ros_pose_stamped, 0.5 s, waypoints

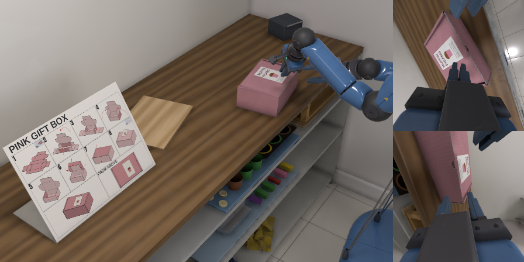R 529 -97 102, 94 0 -35, 35 0 94, 43. L 596 11 149, 35 -41 -85, -55 64 -53, 8. Base. Camera 119 1648 1105, 37 -72 -59, -89 -46 0
right_pose: {position: {x: 0.5292, y: -0.0971, z: 0.1015}, orientation: {x: 0.580, y: 0.580, z: 0.406, w: 0.403}}
right_gripper: {position: 0.0432}
left_pose: {position: {x: 0.5959, y: 0.0107, z: 0.1490}, orientation: {x: -0.333, y: 0.901, z: -0.261, w: 0.097}}
left_gripper: {position: 0.0075}
base: {forward: 0.0000, left: 0.0000, turn_left: 0.000}

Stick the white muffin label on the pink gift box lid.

right_pose: {position: {x: 0.5141, y: -0.1579, z: 0.1397}, orientation: {x: 0.579, y: 0.578, z: 0.408, w: 0.405}}
right_gripper: {position: 0.0700}
left_pose: {position: {x: 0.5795, y: 0.0721, z: 0.1880}, orientation: {x: -0.334, y: 0.901, z: -0.259, w: 0.096}}
left_gripper: {position: 0.0691}
base: {forward: 0.0002, left: 0.0001, turn_left: 0.000}
